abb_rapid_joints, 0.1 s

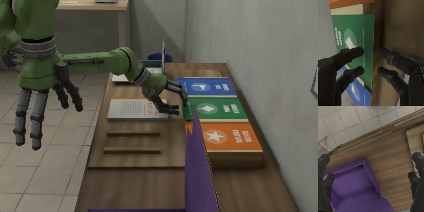R joints -11 18 88 10 67 -156 -12, 568 -105 266, 0 0 -100, 0 100 0, 126, tips 18 -74 147, 18 74 147, -18 74 147, -18 -74 147. L joints 14 3 40 55 7 -56 25, 704 378 73, 71 28 -64, -59 -24 -77, 24, tips 18 20 147, 18 -19 146, -18 -19 146, -18 19 146. Torso joints 772. Base. Camera 969 -575 644, -29 81 -50, 94 34 2
T_ROB_R: MoveAbsJ [-10.7,17.7,87.9,10.5,67.2,-156.4,-12.0], vmax, fine, tool0;
T_ROB_R: g_MoveTo 126.1;
T_ROB_R: Set_thumb [18.4,-73.8,146.7];
T_ROB_R: Set_index [18.4,73.7,146.7];
T_ROB_R: Set_middle [-18.4,73.7,146.7];
T_ROB_R: Set_ring [-18.4,-73.7,146.7];
T_ROB_L: MoveAbsJ [13.8,2.6,39.9,55.1,6.7,-55.8,25.3], vmax, fine, tool0;
T_ROB_L: g_MoveTo 23.7;
T_ROB_L: Set_thumb [18.5,20.4,146.7];
T_ROB_L: Set_index [18.4,-19.3,146.4];
T_ROB_L: Set_middle [-18.4,-19.0,146.3];
T_ROB_L: Set_ring [-18.4,19.1,146.3];
Set_torso [771.8];
Set_base [0.0,0.0,0.0];

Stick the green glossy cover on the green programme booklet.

T_ROB_R: MoveAbsJ [-10.7,17.8,87.7,10.5,67.2,-156.4,-12.0], vmax, fine, tool0;
T_ROB_L: MoveAbsJ [14.0,3.8,39.2,54.1,6.6,-55.1,25.0], vmax, fine, tool0;
T_ROB_L: g_MoveTo 24.8;
T_ROB_L: Set_thumb [18.5,19.7,146.2];
T_ROB_L: Set_index [18.4,-20.6,146.7];
T_ROB_L: Set_middle [-18.4,-20.2,146.6];
T_ROB_L: Set_ring [-18.4,20.0,146.5];
Set_base [-0.1,0.0,0.0];
